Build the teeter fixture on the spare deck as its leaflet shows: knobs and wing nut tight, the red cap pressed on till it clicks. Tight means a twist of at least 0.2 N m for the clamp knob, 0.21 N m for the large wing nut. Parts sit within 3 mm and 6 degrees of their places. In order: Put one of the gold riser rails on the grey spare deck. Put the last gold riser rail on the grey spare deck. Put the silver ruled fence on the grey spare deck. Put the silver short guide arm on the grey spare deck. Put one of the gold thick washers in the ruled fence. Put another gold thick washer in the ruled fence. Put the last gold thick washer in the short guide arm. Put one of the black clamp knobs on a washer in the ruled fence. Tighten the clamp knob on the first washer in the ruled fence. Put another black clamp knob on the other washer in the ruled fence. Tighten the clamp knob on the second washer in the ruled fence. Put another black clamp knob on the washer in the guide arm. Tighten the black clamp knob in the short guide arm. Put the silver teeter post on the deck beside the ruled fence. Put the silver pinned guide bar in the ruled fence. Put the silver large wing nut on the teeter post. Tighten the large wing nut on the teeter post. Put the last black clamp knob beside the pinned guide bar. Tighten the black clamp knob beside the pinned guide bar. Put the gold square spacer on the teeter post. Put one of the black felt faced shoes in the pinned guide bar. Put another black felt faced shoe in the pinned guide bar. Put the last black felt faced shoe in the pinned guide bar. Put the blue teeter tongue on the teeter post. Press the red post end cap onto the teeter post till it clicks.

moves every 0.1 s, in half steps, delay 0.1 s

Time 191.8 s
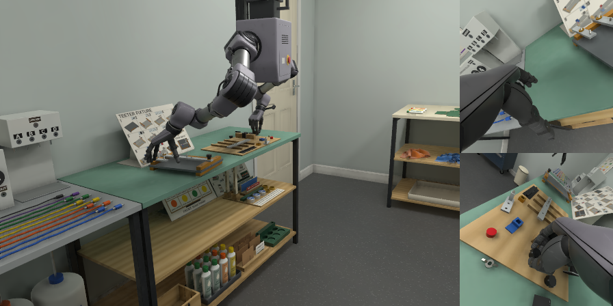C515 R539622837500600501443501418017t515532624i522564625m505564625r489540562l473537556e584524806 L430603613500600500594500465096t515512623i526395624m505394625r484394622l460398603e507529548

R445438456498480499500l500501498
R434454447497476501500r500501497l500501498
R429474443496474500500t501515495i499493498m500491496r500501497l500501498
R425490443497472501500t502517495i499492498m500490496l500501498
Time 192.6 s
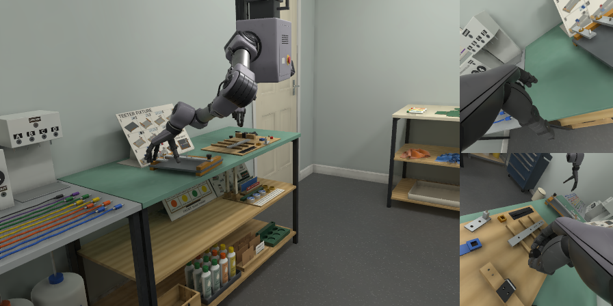C515 R510607816500600499476499403017t515531624i522563625m505564625r488542556l472539551e579530806 L430603613500600500594500465096t515512623i526395624m505394625r484394622l460398603e507529548

R453500467500484500500t502516495i500493498m500491496
R463500475500488500500t501513496i500495498m500492497
R479500484500492500500
hold
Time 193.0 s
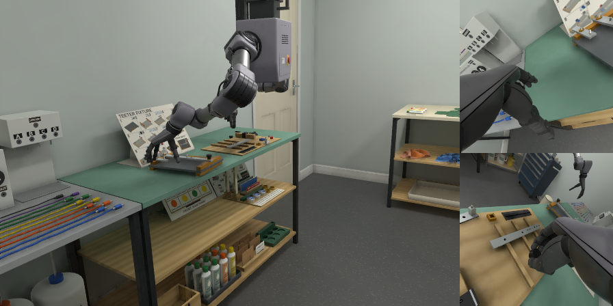C515 R500607809500600499489499401017t515531624i522563625m505564625r488543556l472540551e570547798 L430603613500600500594500465096t515512623i526395624m505394625r484394622l460398603e507529548

hold
hold
B500501501
B502506507
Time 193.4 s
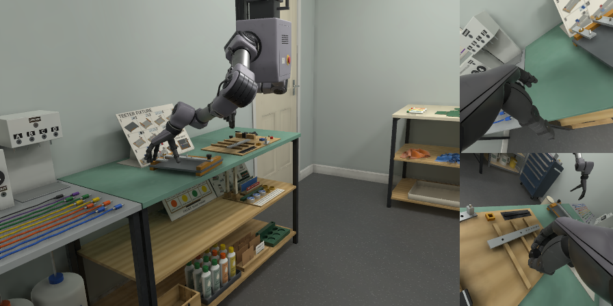C515 R499607808500600499490499400017t515531624i522564625m505564625r488543556l472540551e569548798 L430603613500600500594500465096t515512623i526395624m505394625r484394622l460398603e507529548

B505516518
B509528531
B513539543
B515548552
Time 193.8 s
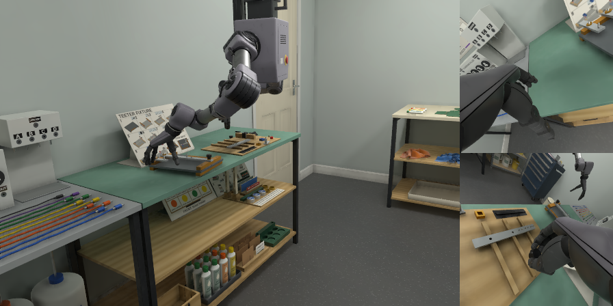C515 R488607801500600499495499400017t515531624i522564625m505564625r488543556l472540551e558548794 L430603603500600500595500470096t515512623i526395624m505394625r484394622l460398603e509529541

B517556562
B518560567
B518561568
Ri500495499 B518563570
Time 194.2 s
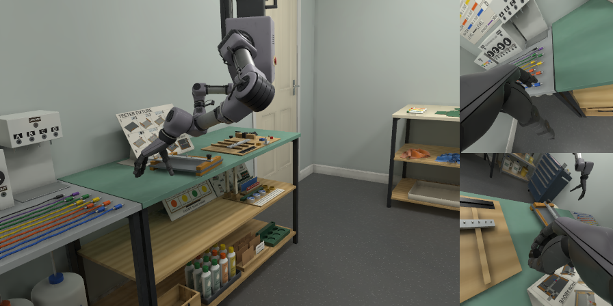C515 R453607770500600499513499401017t514531624i522564625m505564625r488543556l472540551e523548776 L429602565500600500599500487096t515512623i526395624m505394625r484394622l460398603e519529519

B517560567
B516556562
B514548553
B512539544
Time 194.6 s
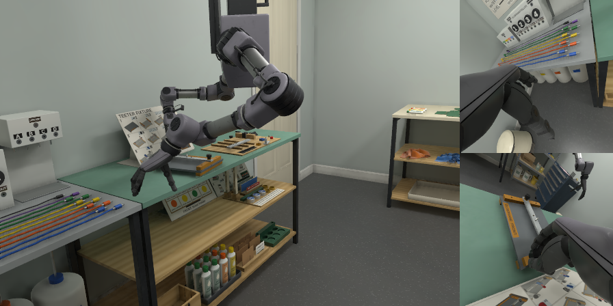C515 R420607728500600499533499405018t515531624i522564625m505564625r488543556l472540551e488549748 L439602522500600500600500507096t515512623i526395624m505394625r484394622l460398603e536529495

B510529534
B506518521
B503508509
hold
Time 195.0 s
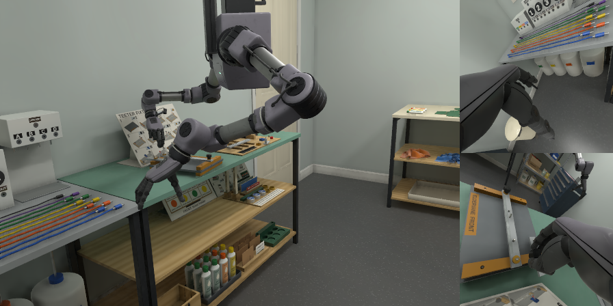C515 R407607704500600499542499409018t515531624i522564625m505564625r488543556l472540551e472549731 L447603501500600500598500518096t515512623i526395624m505394625r484394622l460398603e547529485

hold
hold
hold
hold
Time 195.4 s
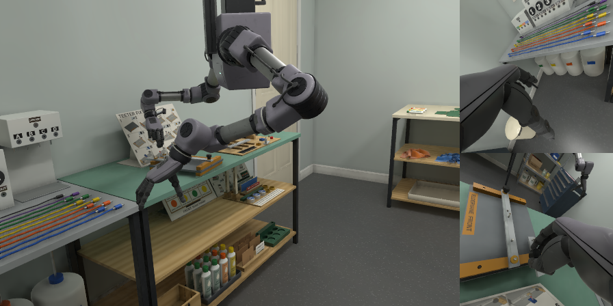C515 R407607704500600499542499409018t515531624i522564625m505564625r488543556l472540551e472548731 L447603501500600500598500518096t515512623i526395624m505394625r484394622l460398603e547529485

hold
R511510514497500501500
R524520526497502503500
R525524528497502503500
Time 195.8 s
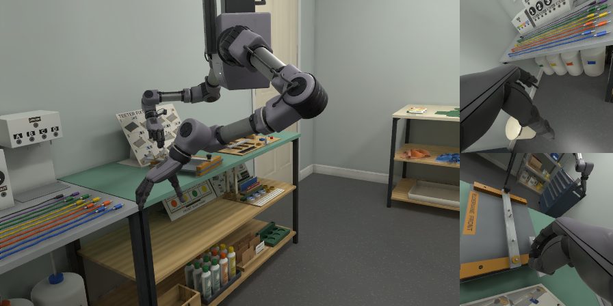C515 R408609705500600498542498409018t515531624i522564625m505564625r488543556l472540551e472547732 L447603501500600500598500518096t515512623i526395624m505394625r484394622l460398603e547529485

R516522518497500503500
R506520507
R504518502
hold
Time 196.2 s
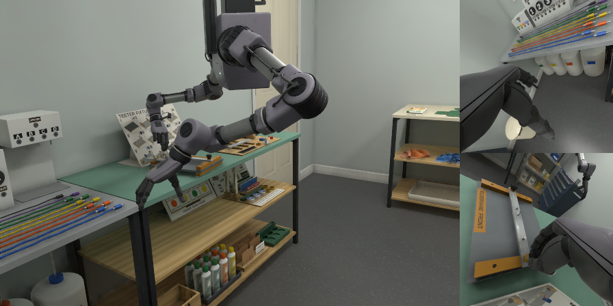C515 R411614709498600496542497409018t515531624i522564625m505564625r488543556l472540551e476545734 L447603501500600500598500518096t515512623i526395624m505394625r484394622l460398603e547529485

hold
hold
hold
Rt502512497
R499500502
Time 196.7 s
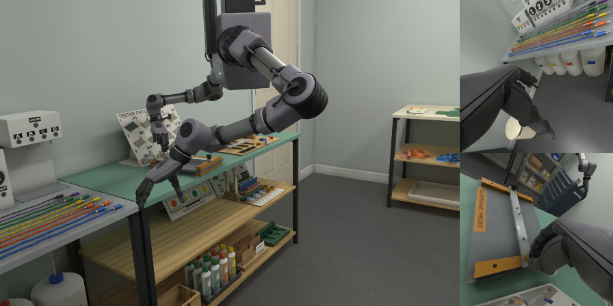C515 R411614709498600496542498409018t515531624i522564625m505564625r488543556l472540551e476546733 L447603501500600500598500518096t515512623i526395624m505394625r484394622l460398603e547529485

hold
hold
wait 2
R501502498502500501500
R499506497
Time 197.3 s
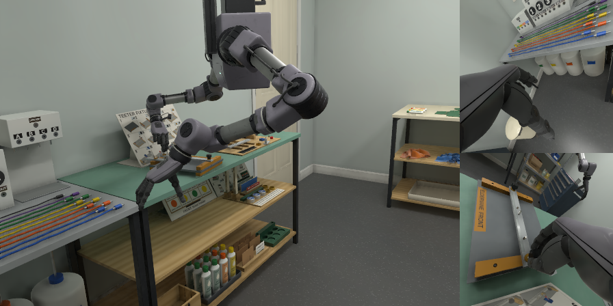C515 R411614709498600497542498409018t515531624i522564625m505564625r488543556l472540551e476546733 L447603501500600500598500518096t515512623i526395624m505394625r484394622l460398603e547529485

R501510498
R500510500
R500512500501500498500
R500496500500500500500
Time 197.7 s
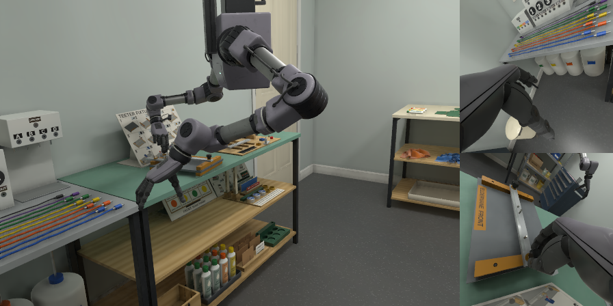C515 R411616709498600497542499409018t515531624i522564625m505564625r488543556l472540551e476547732 L447603501500600500598500518096t515512623i526395624m505394625r484394622l460398603e547529485

Rt500513496
hold
hold
hold
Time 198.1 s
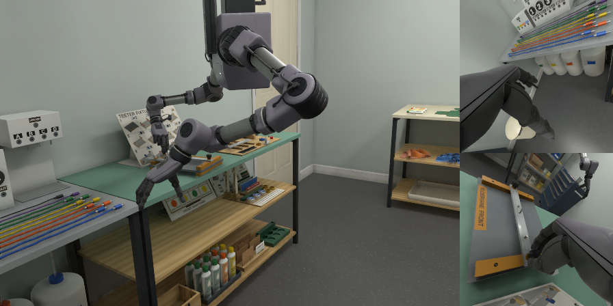C515 R411616709498600497542499409018t515531624i522563625m505563625r488543556l472540551e476547732 L447603501500600500598500518096t515512623i526395624m505394625r484394622l460398603e547529485

hold
hold
R499502502
hold
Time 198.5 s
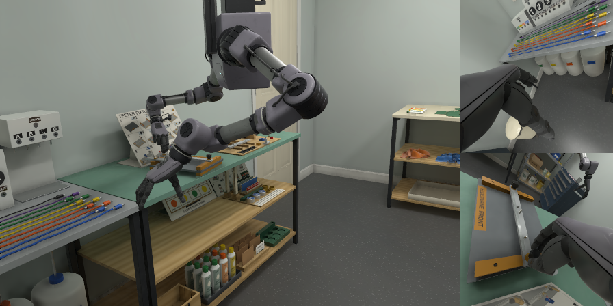C515 R411615709498600497542499409017t514531624i522563625m505564625r488543556l472540551e476547733 L447603501500600500598500518096t515512623i526395624m505394625r484394622l460398603e547529485

R498500499
R499500497
R501500498
hold
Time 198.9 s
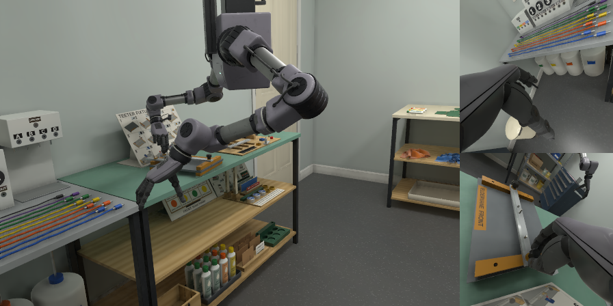C515 R411616709498600497542499409017t514531624i522563625m505564625r488543556l472540551e476547732 L447603501500600500598500518096t515512623i526395624m505394625r484394622l460398603e547529485

R502500501
hold
hold
R499500502
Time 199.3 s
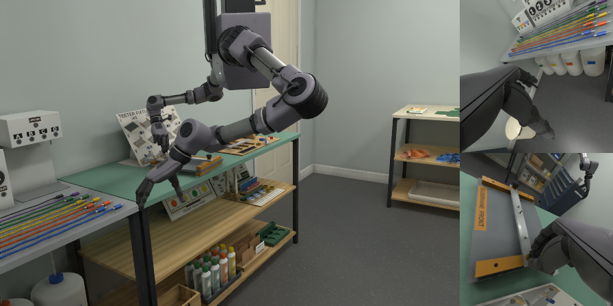C515 R411616709498600497542499409017t514531624i522563625m505564625r488543556l472540551e476547733 L447603501500600500598500518096t515512623i526395624m505394625r484394622l460398603e547529485

hold
hold
R498500499
R498504499
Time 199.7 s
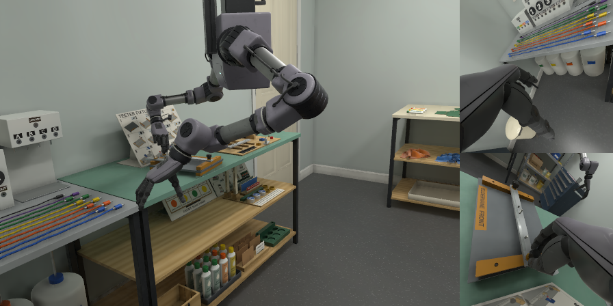C515 R411616709498600497542498409017t514531624i522563625m505564625r488543556l472540551e476547733 L447603501500600500598500518096t515512623i526395624m505394625r484394622l460398603e547529485

R500508500
R500510500
R500500500t502515496i500495499m500490496
Ri500494499
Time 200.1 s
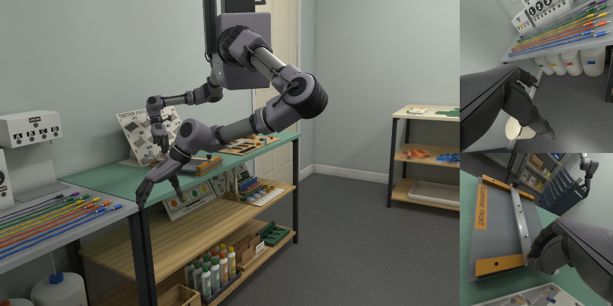C515 R411616709498600497542498409017t514531624i522563625m505564625r488543556l472540551e476548732 L447603501500600500598500518096t515512623i526395624m505394625r484394622l460398603e547529485

Ri500494498
hold
Rt501515495
hold
R500500500501502498500t501512496i500496499m500492496
R501500498503506497500t501511497
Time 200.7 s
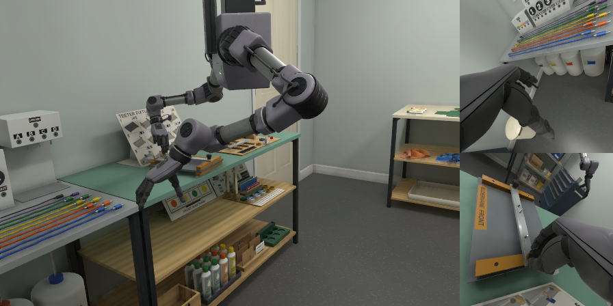C515 R411616709498600497542499409017t515531624i522563625m505564625r488543556l472540551e476548732 L447603501500600500598500518096t515512623i526395624m505394625r484394622l460398603e547529485

R500500496506514496500t501510498i500497500m500492497
R502500496504540495500m500493497
R501500498501566498500
R501502498500584500500t500511497m500494498
